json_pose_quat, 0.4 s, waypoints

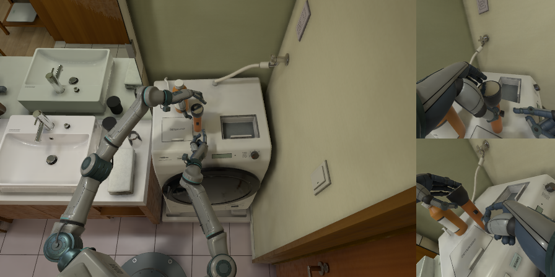R 694 178 73, 30 89 -34, 94 -35 -7, 0, tips 32 78 94, 29 111 116, 5 29 74, -8 26 68, -19 28 64. L 782 221 165, 19 -54 -82, -95 10 -28, 73, tips 15 -3 122, 21 -91 122, 4 -92 123, -12 -92 120, -28 -92 103. Camera 285 -224 1189, 36 28 -89, 63 -78 2
{"right": {"position": [0.694, 0.178, 0.073], "rotation": [0.350, -0.683, -0.452, -0.453], "gripper": 0.000, "thumb": [0.032, 0.078, 0.094], "index": [0.029, 0.111, 0.116], "middle": [0.005, 0.029, 0.074], "ring": [-0.008, 0.026, 0.068], "little": [-0.019, 0.028, 0.064]}, "left": {"position": [0.782, 0.221, 0.165], "rotation": [0.106, 0.611, -0.733, 0.280], "gripper": 0.073, "thumb": [0.015, -0.003, 0.122], "index": [0.021, -0.091, 0.122], "middle": [0.004, -0.092, 0.123], "ring": [-0.012, -0.092, 0.120], "little": [-0.028, -0.092, 0.103]}}

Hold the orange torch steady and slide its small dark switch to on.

{"right": {"position": [0.699, 0.187, 0.063], "rotation": [0.349, -0.685, -0.451, -0.454], "index": [0.029, 0.111, 0.115], "middle": [0.005, 0.028, 0.074], "ring": [-0.009, 0.026, 0.068], "little": [-0.019, 0.029, 0.065]}, "left": {"position": [0.784, 0.215, 0.158], "rotation": [0.105, 0.611, -0.733, 0.280], "gripper": 0.072, "thumb": [0.015, -0.004, 0.122], "middle": [0.004, -0.091, 0.123], "ring": [-0.012, -0.091, 0.120], "little": [-0.028, -0.091, 0.103]}}
